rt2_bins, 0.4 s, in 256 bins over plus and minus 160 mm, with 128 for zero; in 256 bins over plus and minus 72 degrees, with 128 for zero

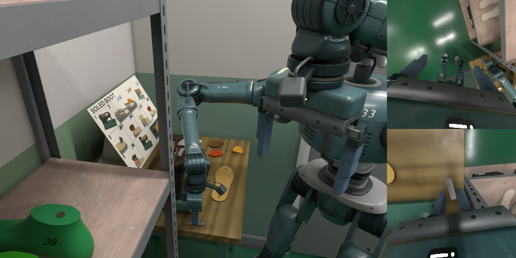R 393 -268 32, 0 0 -100, 70 71 0, 28. L 531 115 498, 0 0 -100, 0 -100 0, 110. Base. Camera 867 277 730, -58 -67 -45, -75 66 -1

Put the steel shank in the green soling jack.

0 128 128 120 128 128 128 190 128 128 128 128 128 128 0 128 128 128
